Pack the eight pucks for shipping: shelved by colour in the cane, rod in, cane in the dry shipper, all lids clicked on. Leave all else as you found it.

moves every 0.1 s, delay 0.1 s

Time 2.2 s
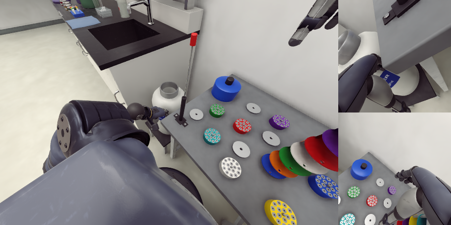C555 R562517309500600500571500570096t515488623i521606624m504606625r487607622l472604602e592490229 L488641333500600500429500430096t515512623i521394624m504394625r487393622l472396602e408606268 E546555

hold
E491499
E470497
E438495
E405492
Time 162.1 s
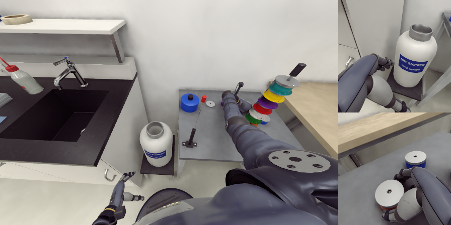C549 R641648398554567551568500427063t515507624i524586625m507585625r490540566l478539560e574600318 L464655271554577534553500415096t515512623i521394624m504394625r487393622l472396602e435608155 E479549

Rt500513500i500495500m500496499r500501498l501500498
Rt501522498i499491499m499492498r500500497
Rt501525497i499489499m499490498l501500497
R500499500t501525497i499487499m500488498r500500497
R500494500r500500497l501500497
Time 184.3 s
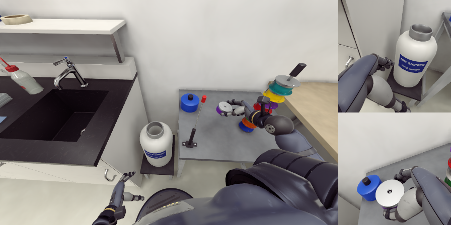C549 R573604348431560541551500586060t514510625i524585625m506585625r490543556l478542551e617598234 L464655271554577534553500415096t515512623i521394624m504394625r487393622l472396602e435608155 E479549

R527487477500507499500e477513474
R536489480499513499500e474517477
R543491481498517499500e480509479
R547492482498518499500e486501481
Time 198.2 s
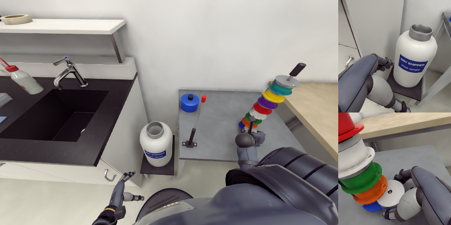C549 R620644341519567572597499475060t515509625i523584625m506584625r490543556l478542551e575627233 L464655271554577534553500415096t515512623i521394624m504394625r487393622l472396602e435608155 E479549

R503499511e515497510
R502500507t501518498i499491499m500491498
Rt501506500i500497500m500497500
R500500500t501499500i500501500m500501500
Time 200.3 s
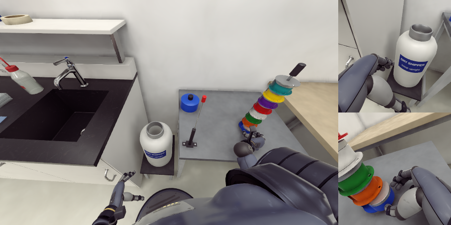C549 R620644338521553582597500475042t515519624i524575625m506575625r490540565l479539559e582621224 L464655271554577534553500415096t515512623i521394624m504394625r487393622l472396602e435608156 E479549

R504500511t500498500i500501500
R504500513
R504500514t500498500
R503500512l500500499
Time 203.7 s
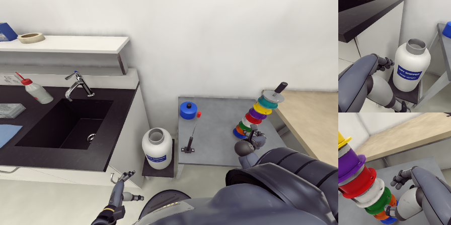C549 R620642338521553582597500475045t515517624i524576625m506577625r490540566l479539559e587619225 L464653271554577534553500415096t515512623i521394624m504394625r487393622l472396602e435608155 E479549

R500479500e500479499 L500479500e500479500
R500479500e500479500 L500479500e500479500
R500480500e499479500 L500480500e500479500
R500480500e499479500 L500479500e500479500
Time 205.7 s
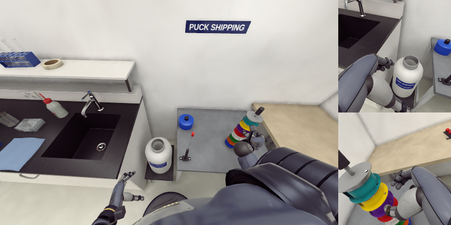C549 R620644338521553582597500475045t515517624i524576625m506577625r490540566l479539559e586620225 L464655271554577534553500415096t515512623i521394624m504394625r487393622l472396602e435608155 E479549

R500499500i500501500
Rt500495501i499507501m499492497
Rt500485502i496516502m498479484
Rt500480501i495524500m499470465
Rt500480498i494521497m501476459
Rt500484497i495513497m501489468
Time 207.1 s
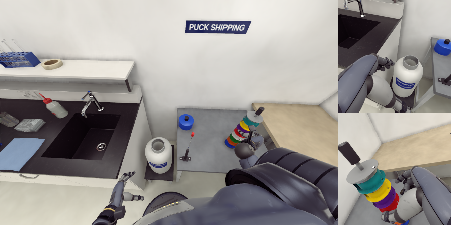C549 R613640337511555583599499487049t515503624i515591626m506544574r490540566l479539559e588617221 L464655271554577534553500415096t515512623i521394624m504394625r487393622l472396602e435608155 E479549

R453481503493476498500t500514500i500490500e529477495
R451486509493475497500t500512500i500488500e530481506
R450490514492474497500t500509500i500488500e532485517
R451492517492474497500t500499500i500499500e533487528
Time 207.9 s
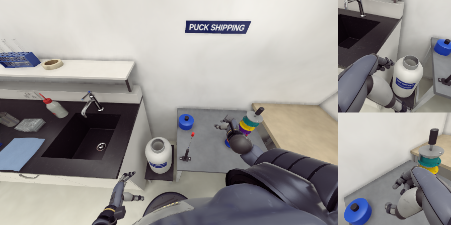C549 R570629345462572558580494559020t516523624i516572625m506544573r490540565l479539559e614602234 L464655271554577534553500415096t515512623i521394624m504394625r487393622l472396602e435608155 E479549

R469469515498473499500t500499500i499500500e534459541
R474463513499473500500
R477460511499472501500e523455529
R479460509500472501500e515466521
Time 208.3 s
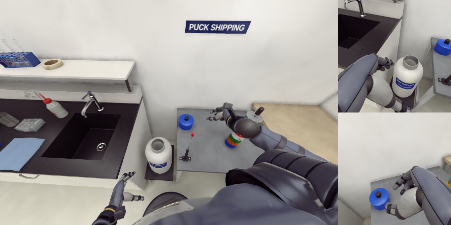C549 R556615350444574536550496586020t515522624i515571625m506543574r490540566l478539560e627586252 L464655271554577534553500415096t515512623i521394624m504394625r487393622l472396602e435608155 E479549

R481465507500472502500e509476517
R483474503500472503500e505482515
R485484499499472503500e503487514
R487494496498473503500e500495514
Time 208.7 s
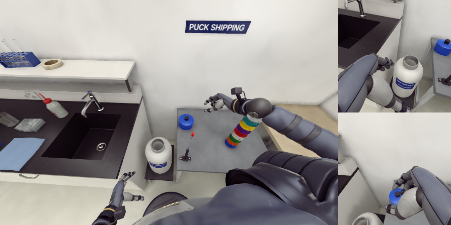C549 R548602351432573510511497599020t515522624i515571625m506543574r490540566l478539560e632574261 L464655271554577534553500415096t515512623i521394624m504394625r487393622l472396602e435608155 E479549

R488503492498473503500e498503513
R489511488498472503500e497504515
R489515486498472504500
R489516486498472504500
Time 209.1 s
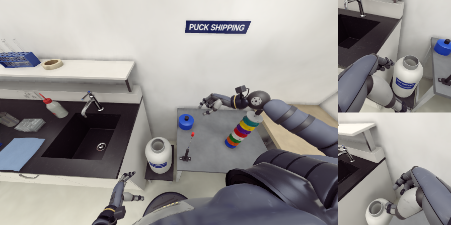C549 R543604346432570479471500596020t515522624i515571625m506543574r490540566l478539560e631573267 L464655271554577534553500415096t515512623i521394624m504394625r487393622l472396602e435608155 E479549

R489516486498472503500
R490516486498473503500
R491514487498476503500
R492512489498479502500 L500500500
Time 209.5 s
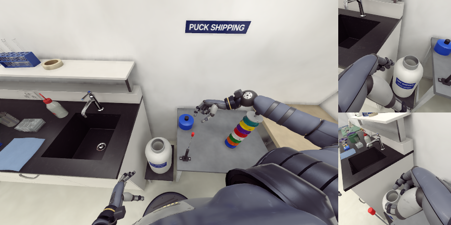C549 R539611339442566451436500577020t515522624i515571625m506543574r490540566l478539560e629572279 L464655271554577534553500415096t515512623i521394624m504394625r487393622l472396602e435608155 E479549

R492513489498479502500e486521520
R491514488498478502500e480538517
R491512489498481502500e480533515
R494507493499487501500
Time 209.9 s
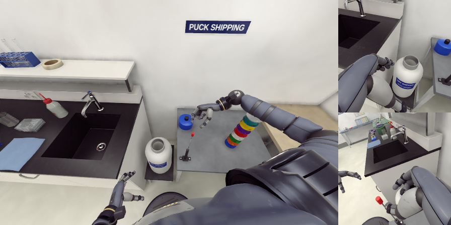C549 R536617333459562433415500553020t515522624i515571625m506543574r490540566l478539560e623579288 L464655271554577534553500415096t515512623i521394624m504394625r487393622l472396602e435608155 E479549

R496504496500493500500
hold
R500500499500499500500
hold
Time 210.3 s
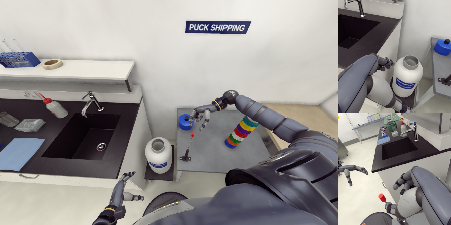C549 R535618332465562429410500545020t515522624i515571625m506543574r490540566l478539560e619585291 L464655271554577534553500415096t515512623i521394624m504394625r487393622l472396602e435608155 E479549

hold
R499501499
R498503495
R497506490500501500500
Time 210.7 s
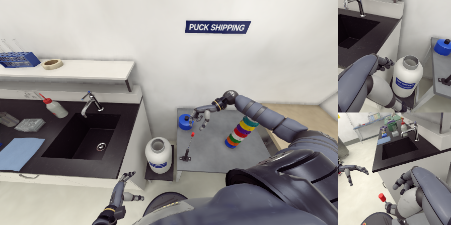C549 R535619331465561429410500544020t515522624i515571625m506543574r490540566l478539560e619585291 L464655271554577534553500415096t515512623i521394624m504394625r487393622l472396602e435608155 E479549

R495508486
R494507486
R494505487
R495503490
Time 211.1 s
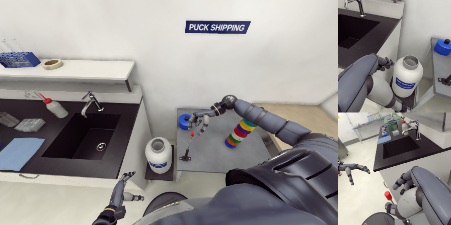C549 R533622326464561430411500545020t515522624i515571625m506543574r490540566l478539560e620585289 L464655271554577534553500415096t515512623i521394624m504394625r487393622l472396602e435608156 E479549

R497502494
R498501497
hold
hold
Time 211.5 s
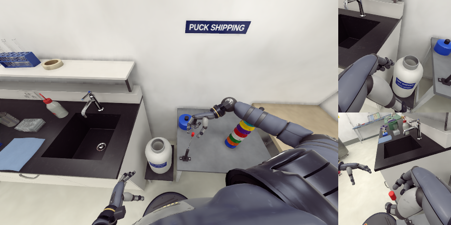C549 R532622323464562430411500545020t515522624i515571625m506543574r490540566l478539560e621584287 L464655271554577534553500415096t515512623i521394624m504394625r487393622l472396602e435608155 E479549

Rt500504500i501495500
hold
Rt500504500i500495500
Rt500503500i500495500
Rt500503500i500495500
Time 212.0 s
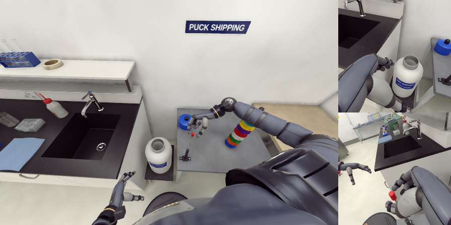C549 R532622323464561430411500545015t515526624i516567625m506543574r490540566l478539560e621584287 L464655271554577534553500415096t515512623i521394624m504394625r487393622l472396602e435608155 E479549

Rt499503500i500495500
Rt499504500i500495500
Ri500495500
Rt500504500i500494500
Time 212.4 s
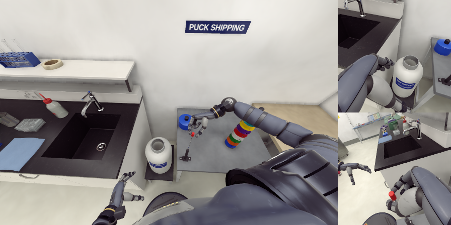C549 R532622323464561430411500545008t515529624i515561626m506544574r490540566l478539560e621584287 L464655271554577534553500415096t515512623i521394624m504394625r487393622l472396602e435608155 E479549

Rt500504500i500500499
Rt500504500i500500499
Rt500504500
Rt500502499i501493499
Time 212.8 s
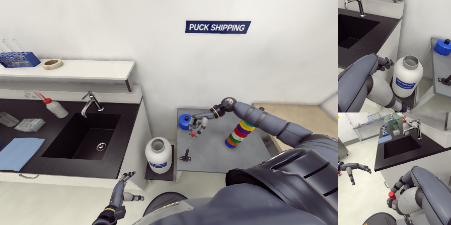C549 R532622323464561430411500545004t515533624i515560625m506544574r490540566l478539560e621584287 L464655271554577534553500415096t515512623i521394624m504394625r487393622l472396602e435608155 E479549

Rt501505498i502488497m500500497r500500498l501500498
Rt501509497i503485496r500500497
Rm500500497l501500497
R501498499t501510497i502487496m500500497r500500497
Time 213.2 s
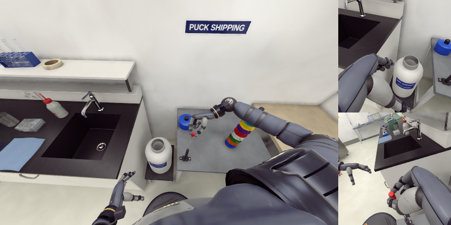C549 R532623323464561430411500545002t515534624i516558626m506544572r490540564l479539558e621584287 L464655271554577534553500415096t515512623i521394624m504394625r487393622l472396602e435608155 E479549

R501495499m500500497r500500497l501500497
R501489499m500500497r500500497
R501478500m500500497r500500497l500500498
R500469499m500500497r500500497l500500498
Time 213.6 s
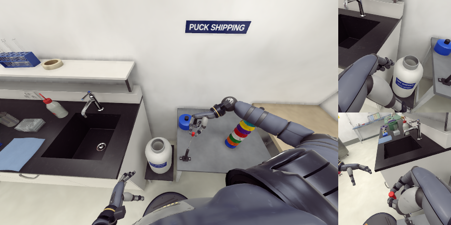C549 R532620323464561430411500545002t515535624i516559626m506544569r490540561l479539555e622583287 L464655271554577534553500415096t515512623i521394624m504394625r487393622l472396602e435608155 E479549

R500461499
R501458500m500500497r500501498l500501498
R501456500e506474505
R500455500e505474505
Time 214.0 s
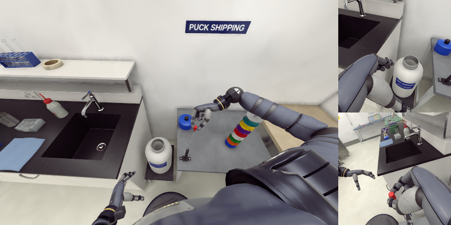C549 R532605323464562430411500545002t515534624i516558626m506544565r491540558l479540553e624575289 L464655271554577534553500415096t515512623i521394624m504394625r487393622l472396602e435608155 E479549

R499456500t502510497m500501498r499501499l500501499
R500460500
R500469500
R500476500i501488496r500501499l500501499
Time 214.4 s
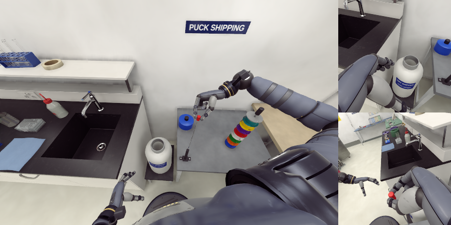C549 R532587323465562430411500545003t515534624i517558626m506545563r490541557l478541552e626565291 L464655271554577534553500415096t515512623i521394624m504394625r487393622l472396602e435608155 E479549

R502472500500501500500e500499501
R505466500500502500500e500501500
R510468500500505500500e500509496
R515472501499508500500e501519490
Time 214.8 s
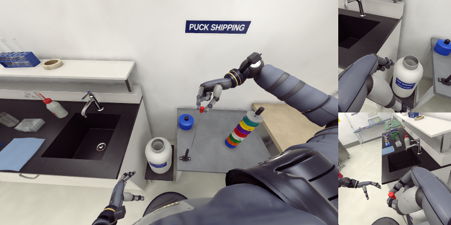C549 R533574323463562431411500546003t515534624i516558626m506545562r490542556l478542551e626563291 L464655271554577534553500415096t515512623i521394624m504394625r487393622l472396602e435608155 E479549

R522477502499512500500e499530486
R529480503500516500500e497535483
R533483503500518500500e497533481
R535483503500519500500e496526483
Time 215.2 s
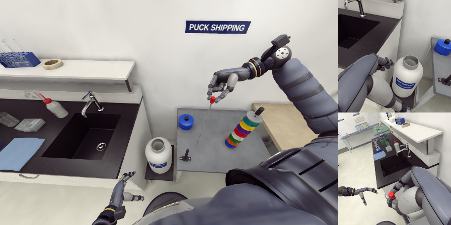C549 R541563325452562438421500561003t515534624i516557626m506545562r490542556l478542551e626575286 L464655271554577534553500415096t515512623i521394624m504394625r487393622l472396602e435608155 E479549

R534483503500518500500e497519486
R533483503500518500500
R532482504500518500500
R532482504500518500500
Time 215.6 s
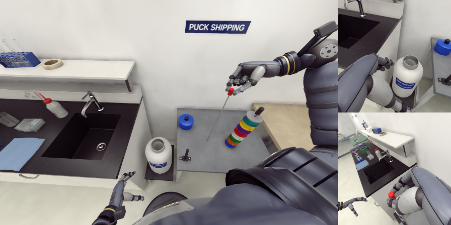C549 R556556327436561454442500581003t515534624i516557626m506545562r490542556l478542551e624585279 L464655271554577534553500415096t515512623i521394624m504394625r487393622l472396602e435608155 E479549

R533482503500518500500
R533483502500518500500
R532483502500518499500
R532483503500519499500
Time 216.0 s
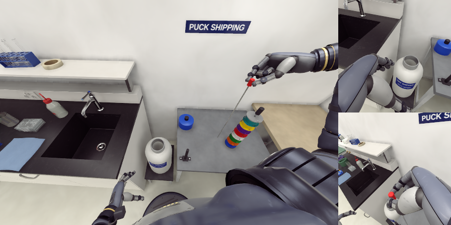C549 R570549329425561473466500594003t515534624i516557626m506545562r490542556l478542551e624587277 L464655271554577534553500415096t515512623i521394624m504394625r487393622l472396602e435608155 E479549

R531482503500519500500
R531482503500518500500
R531483503500518500500
R531483503500518500500
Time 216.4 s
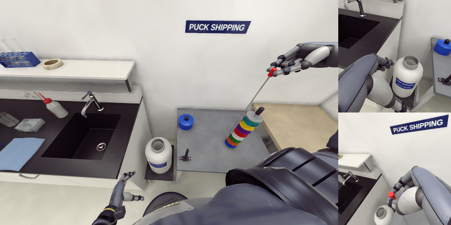C549 R583541332421561495494500600003t515534624i516557626m506545562r490542556l478542551e625585276 L464655271554577534553500415096t515512623i521394624m504394625r487393622l472396602e435608155 E479549

R531483503500519499500
R531483502500519499500e507487494
R531483502500518500500e508485490
R530483502500518500500e507484494
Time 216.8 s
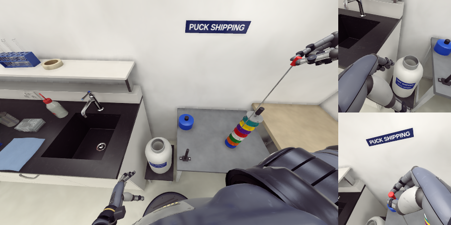C549 R597534334423561517522500598003t515534624i516557626m506545562r490542556l478542551e627581276 L464655271554577534553500415096t515512623i521394624m504394625r487393622l472396602e435608155 E479549

R530483503500519500500
R530483504500519499500
R530483504500519499500
R528484504500518500500
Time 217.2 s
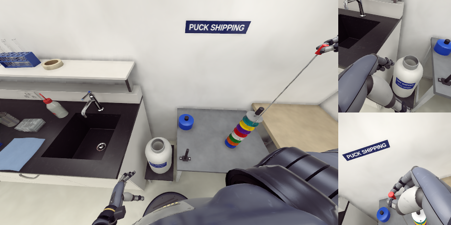C549 R611526336431562538548500588003t515534624i516557626m506545562r490542556l478542551e629575275 L464655271554577534553500415096t515512623i521394624m504394625r487393622l472396602e435608156 E479549

R524487504500515500500
R520491505500512500500
R514496508500509500500
R508500510500505500500
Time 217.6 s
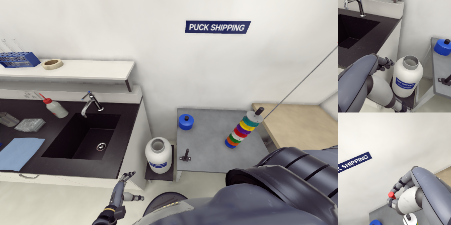C549 R622521339441562552567500575003t515534624i516557626m506545562r490542556l478542551e630570277 L464655271554577534553500415096t515512623i521394624m504394625r487393622l472396602e435608155 E479549

R503504511500502500500
R501505511
R500504508
R500503505
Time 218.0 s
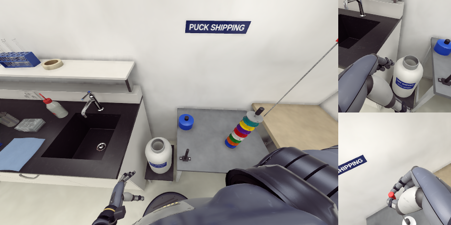C549 R625522343444562555570500571003t515534624i516557626m506545562r490542556l478542551e630570277 L464655271554577534553500415096t515512623i521394624m504394625r487393622l472396602e435608155 E479549

R500503502
R500502501
R499502500
hold
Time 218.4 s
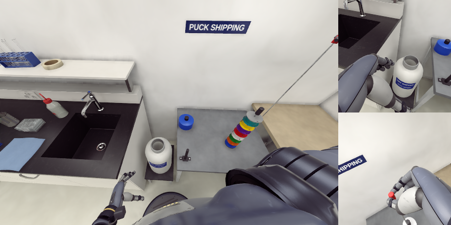C549 R625523345444561555570500571003t515534624i516557626m506545562r490542556l478542551e630571276 L464655271554577534553500415096t515512623i521394624m504394625r487393622l472396602e435608155 E479549

hold
R500500500
hold
hold
R501502500
